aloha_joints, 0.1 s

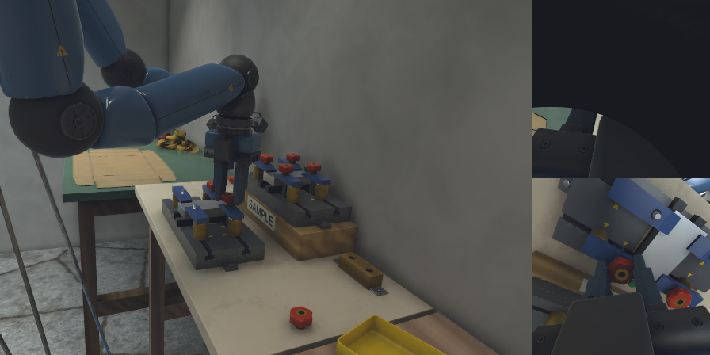R joints -27 3 104 0 -107 165, 411 -49 808, -1 0 -100, -67 75 0, 30. L joints 11 24 66 0 -91 -4, 570 315 762, 0 0 -100, 13 -99 0, 48. Torso joints 671. Base. Camera 141 -702 1046, 45 85 -27, 89 -45 8
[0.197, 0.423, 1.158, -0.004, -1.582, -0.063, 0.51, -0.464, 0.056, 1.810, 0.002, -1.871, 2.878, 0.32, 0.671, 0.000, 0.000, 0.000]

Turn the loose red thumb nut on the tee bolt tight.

[0.197, 0.423, 1.158, -0.004, -1.582, -0.063, 0.51, -0.469, 0.053, 1.812, -0.007, -1.867, 2.800, 0.48, 0.671, 0.000, 0.000, 0.000]
